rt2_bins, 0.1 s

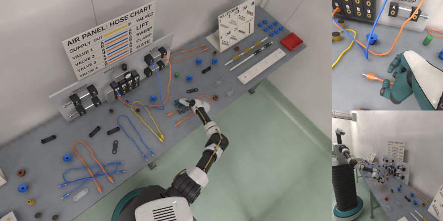R 360 -635 905, 17 40 -90, 92 -38 1, 8, tips 18 30 106, 18 64 108, 6 43 74, -10 40 66, -21 39 59. Base. Camera 76 16 2301, 21 -38 -90, -73 -67 11

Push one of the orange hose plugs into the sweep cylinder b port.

0 128 128 128 128 128 128 232 128 128 128 128 128 128 128 128 128 128 128 128 128 128 128 128 128 128
